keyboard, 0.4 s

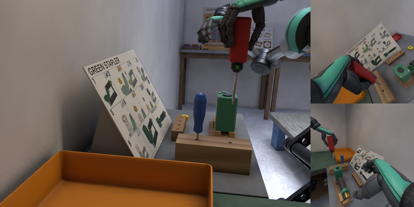R 232 90 1178, 8 78 -62, -83 -29 -47, 74, tips 15 2 125, 21 91 125, 4 91 125, -12 92 122, -28 93 108. L 205 64 779, -12 99 3, 96 13 -25, 36, tips 16 -18 124, 21 -69 125, 5 -68 125, -13 -63 121, -28 -65 109. Base. Camera 1186, 1 27 96, 100 -2 0

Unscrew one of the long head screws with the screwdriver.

R> x1 L> d20 r20 w66 e7 x15
